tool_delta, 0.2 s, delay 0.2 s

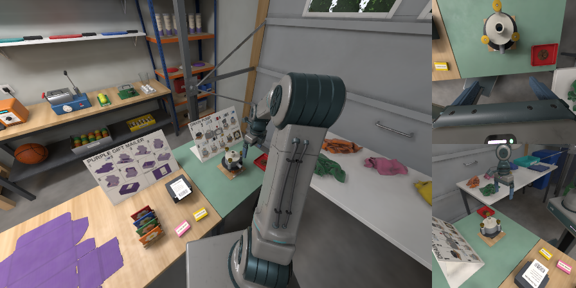R 192 541 537, 0 100 1, 78 -1 62, 110. Base. Camera 822, 0 68 73, 100 0 0

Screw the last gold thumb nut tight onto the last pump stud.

done
